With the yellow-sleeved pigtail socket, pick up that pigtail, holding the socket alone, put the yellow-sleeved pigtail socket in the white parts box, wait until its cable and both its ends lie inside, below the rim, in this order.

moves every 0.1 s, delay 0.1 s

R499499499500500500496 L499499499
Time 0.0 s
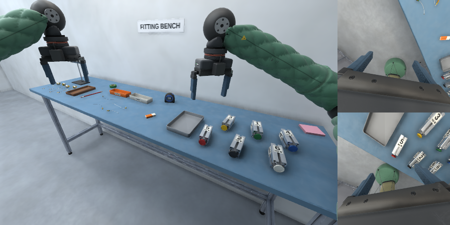C528 R537547374500600500597500524110e647547350 L403540393500600500597500525110e335538301

R495499502e495498504
R489499508501500500487e491490506 L500498498
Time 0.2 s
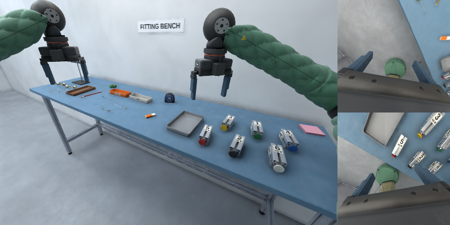C528 R537547374500600500597500524109e647547350 L403540393500600500597500525110e335538301

R479500516e486480509
R469501524502500501490e481471511
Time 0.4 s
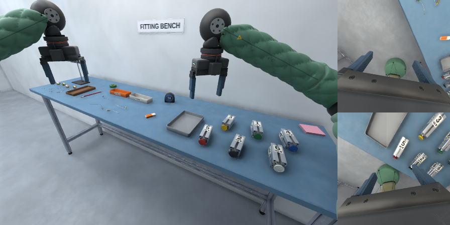C528 R534547377500600500597500524097e646544351 L403539393500600500597500524110e335538301

R462502529503500501500e474467514
R459502533503500501490e466473519 L499499499
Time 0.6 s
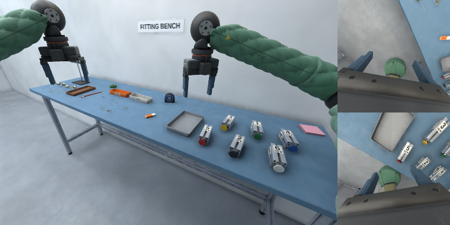C528 R526548383500600502597500524087e642538353 L403540393500600500597500524110e335538301

R458503534503500501500e462485523
R457504534503500501490
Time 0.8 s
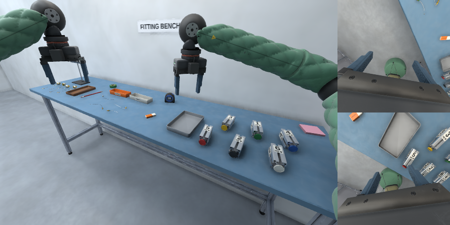C528 R518549390499600503597500524077e636531356 L403540393500600500597500524110e335538301

R457505534503500501500
R458505534504500501490
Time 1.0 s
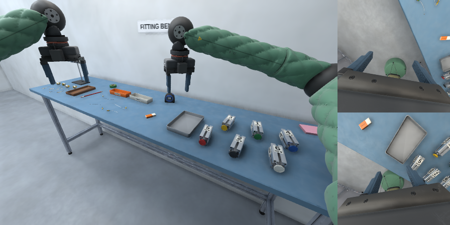C528 R508550398499600505597500524067e628529361 L403540393500600500597500524110e335538301

R459505533504500501500
R458506533503500501490e456500520 L501498498
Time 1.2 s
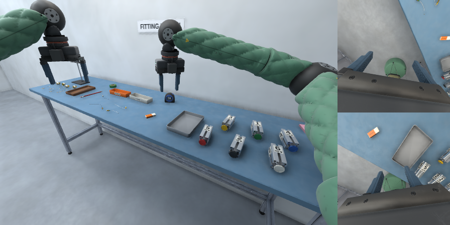C528 R502551404499600506597500524057e619529366 L403540393500600500597500524110e335538301

R458508534503500501500
R458507535504500501490
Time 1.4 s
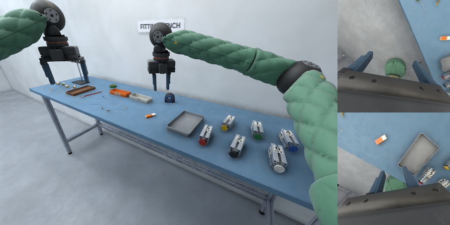C528 R490553413498600509597500524047e610529370 L403540393500600500597500524110e335538301

R458509534503500501500
R459509533503500501490
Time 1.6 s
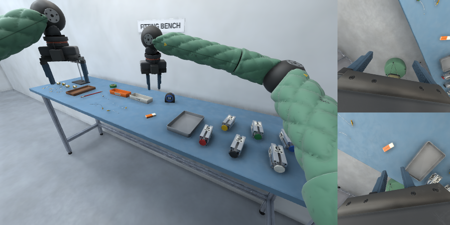C528 R481555421498599511597499524037e601529374 L403540393500600500597500524110e335538301

R459510533504500502500
R459510533504500502497
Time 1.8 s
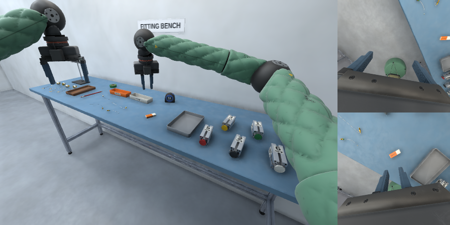C528 R472558428497599512597500524027e592529376 L403540393500600500597500524110e335538301

R460512533503500501500
R461513533503499501500
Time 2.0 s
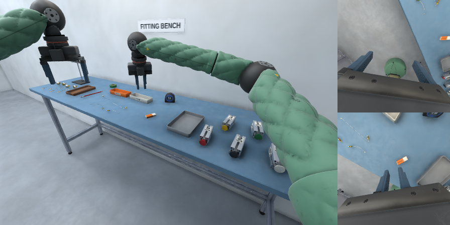C528 R463560436497599514597500524024e582530379 L403540393500600500597500524110e335538301

R461514533503500501500 L501498499
R462515532504500501500
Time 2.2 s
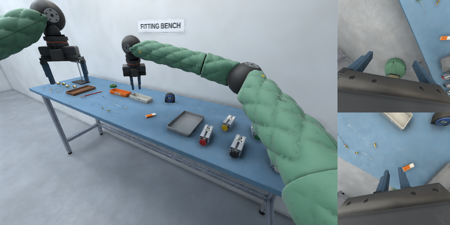C528 R455564444496599516597500524024e572531380 L403540393500600500597500524110e336538301

R462519531
R463521531503500501500
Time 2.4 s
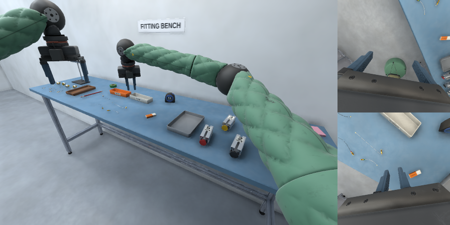C528 R448566449496598518597499524024e562532381 L403540393500600500597500524110e336538301

R467523528
R473523522
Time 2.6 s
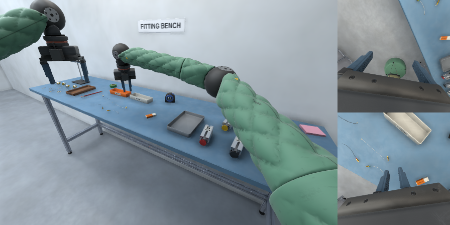C528 R438572458496598519597499524024e551535381 L403540392500600500597500524110e336538301

R481520515
R489514509
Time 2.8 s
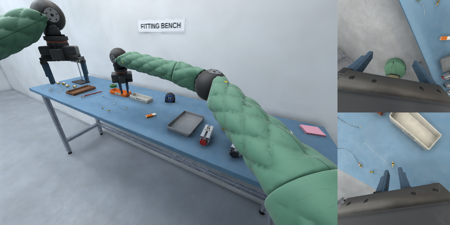C528 R434577461496598519597499524024e542537381 L404540392500600500597500524110e336538301

R496508504501500501500
L502498499
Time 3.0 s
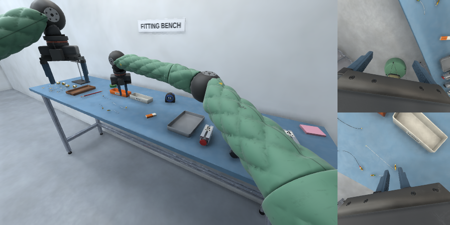C528 R431580464496598520597499524024e538539380 L404540392500600500597500524110e336537301

hold
hold
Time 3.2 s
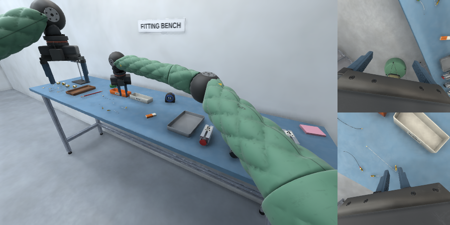C528 R430581464495598520597500524024e537540380 L404540392500600500597500524110e336537301

hold
R501499499
hold
R502498499
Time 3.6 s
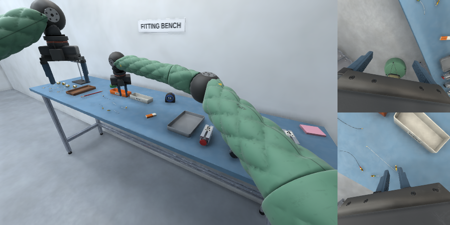C528 R430581464495598520597500524024e537540380 L404540393500600500597500524110e336538301

R503497498
hold
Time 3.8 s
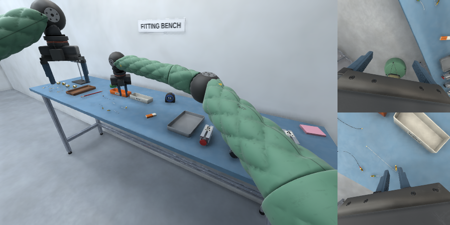C528 R431581464495598520597500524024e537540380 L404540393500600500597500524110e336537301

hold
hold
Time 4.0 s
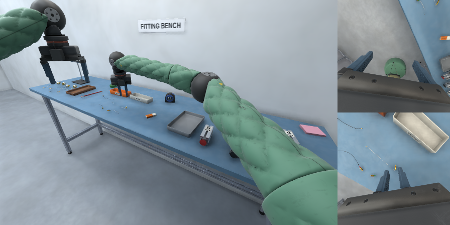C528 R431581464495598520597500524024e538540380 L404540393500600500597500524110e336538301

R502503502500502500495
R503510506500505500491
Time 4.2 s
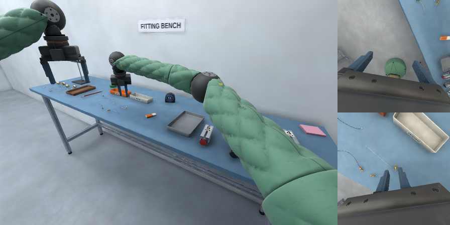C528 R431581464495598520597500524024e538540380 L404540393500600500597500524110e336538301

R503520508500506500500
R503528508500506500500
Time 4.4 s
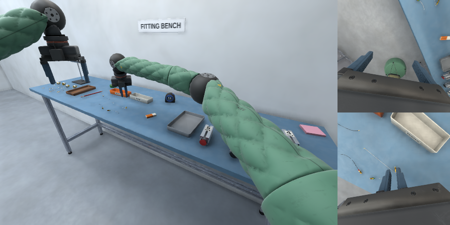C528 R431585466496598520598500520015e537541381 L404540393500600500597500524110e336538301

R503532505501505500500
R502530501
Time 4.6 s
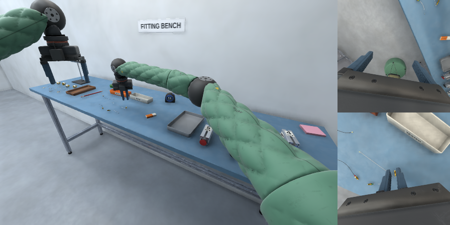C528 R431592468497598520599500515015e536544381 L404540393500600500597500524110e336538301

R502523500
R502516499500500501500
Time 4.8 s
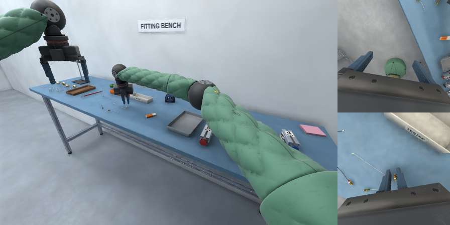C528 R432599468498598521599499514015e536547381 L404540392500600500597500524110e336537301

R502510499
R501505499
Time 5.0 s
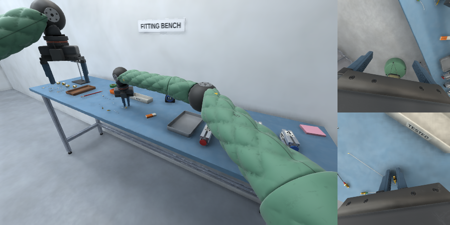C528 R432601468497598521599500514015e536550381 L404540392500600500597500524110e336537301

hold
hold
R500500496
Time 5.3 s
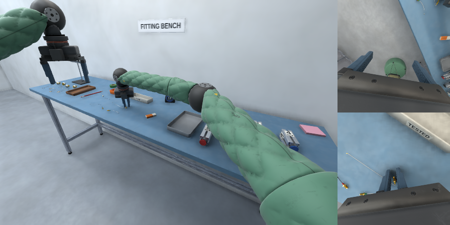C528 R432603468497598521599500514015e536550381 L404540392500600500597500524110e336538301

R500499494
R501499492
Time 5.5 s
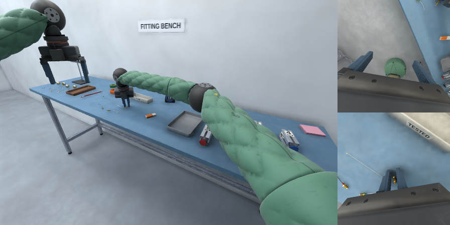C528 R432602468497598521599500514015e537550381 L404540393500600500597500524110e336538301

R501499491
R501499493499500500495
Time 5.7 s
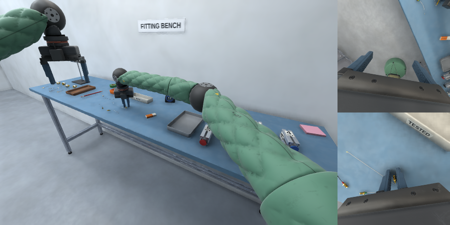C528 R432602467497598522599500514015e538550381 L404540393500600500597500524110e336538301

hold
R501499499499500500495
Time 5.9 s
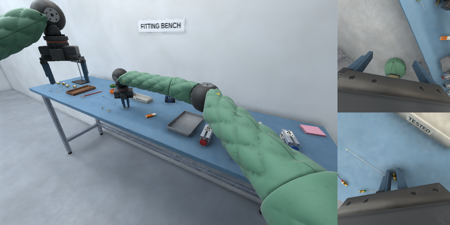C528 R432602466497598522599500514015e539550382 L404540392500600500597500524110e336538301

R501499499500500500496
R501499499500500500497
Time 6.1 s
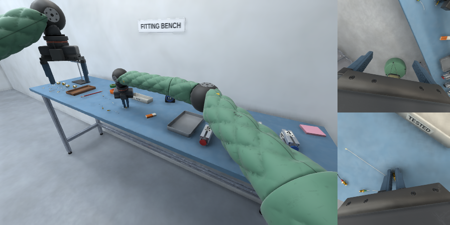C528 R432602465497598521599500514010e538550382 L404540393500600500597500524110e336538301

hold
R502499499500500500497
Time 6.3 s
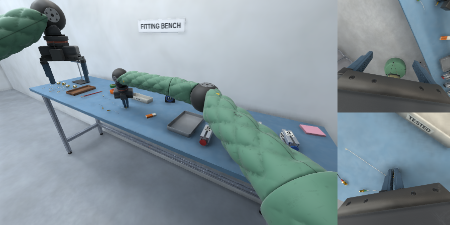C528 R432602465497598521599500514006e538550382 L404540393500600500597500524110e336538301

hold
hold
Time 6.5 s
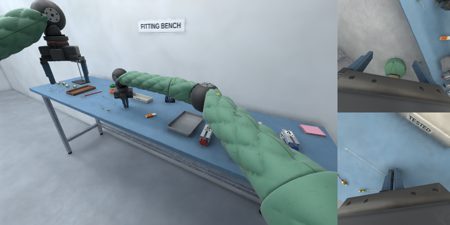C528 R432602465497598521599500514005e538550382 L404540393500600500597500524110e336538301

R501499500500500500504
hold
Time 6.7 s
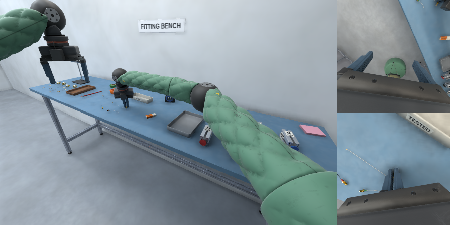C528 R432602465497598521599500514005e539550382 L404540393500600500597500524110e336538301

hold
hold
